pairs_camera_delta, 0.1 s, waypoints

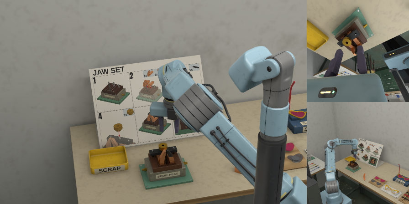R 71 86 1637, 4 87 50, 98 7 -20, 38. Base. Camera 1877, -4 -87 -50

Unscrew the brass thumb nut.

position x=-6 y=+11 z=+4 | base forward=+0 left=+0 turn_left=+0.0
